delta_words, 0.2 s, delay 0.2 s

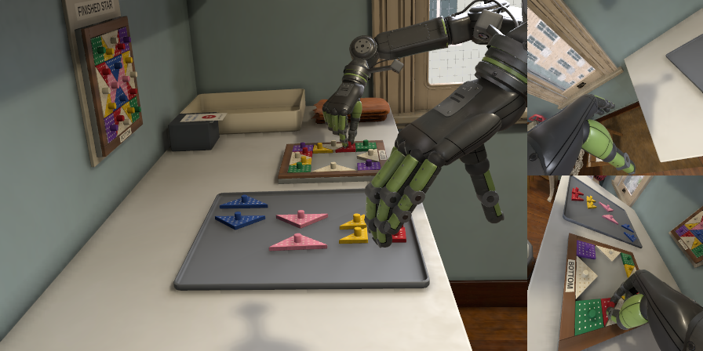R 170 428 1420, 0 100 0, -66 0 -75, 1, tips 15 35 124, 16 58 125, 6 44 66, -10 41 59, -22 41 53. L 150 252 552, 0 100 0, 99 0 11, 96, tips 15 12 123, 21 -106 124, 4 -106 125, -13 -107 122, -28 -104 102. Base. Camera 1223, -3 33 94, 100 8 0

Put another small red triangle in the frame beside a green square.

R down 1 near 1 open 8t500494500i499505500m500500500r500500500l501499501 L right 0
